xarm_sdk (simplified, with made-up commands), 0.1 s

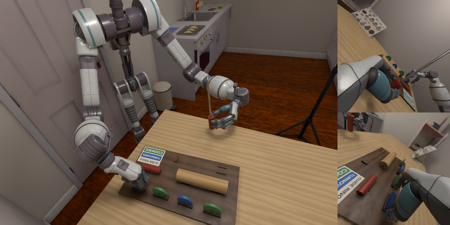R 747 -346 69, 0 0 -100, 80 60 0, 46, tips 22 12 153, 21 103 154, 9 54 93. L 702 138 117, -37 -92 -15, -93 37 1, 23, tips 21 -36 153, 29 -79 155, 5 -80 155. Base. Camera 1195 -381 773, -68 36 -64, 55 83 -11
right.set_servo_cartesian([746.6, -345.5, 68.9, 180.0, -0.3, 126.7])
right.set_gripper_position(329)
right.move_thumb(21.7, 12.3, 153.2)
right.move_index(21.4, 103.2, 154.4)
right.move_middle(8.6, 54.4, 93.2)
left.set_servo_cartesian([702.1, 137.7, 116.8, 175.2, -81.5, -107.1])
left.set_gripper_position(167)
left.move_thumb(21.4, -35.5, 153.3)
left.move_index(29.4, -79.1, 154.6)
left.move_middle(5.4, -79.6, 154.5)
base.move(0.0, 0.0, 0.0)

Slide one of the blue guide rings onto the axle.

right.set_servo_cartesian([746.2, -344.7, 55.9, 179.9, -0.1, 126.7])
right.set_gripper_position(314)
right.move_thumb(21.7, 14.3, 153.2)
right.move_index(21.4, 101.2, 154.4)
right.move_middle(8.7, 53.7, 93.2)
left.set_servo_cartesian([701.8, 137.9, 117.3, 175.2, -81.5, -107.1])
left.set_gripper_position(61)
left.move_thumb(25.5, -72.5, 139.3)
left.move_index(29.2, -56.3, 145.9)
left.move_middle(6.0, -67.1, 149.6)
base.move(-0.1, -0.1, 0.0)
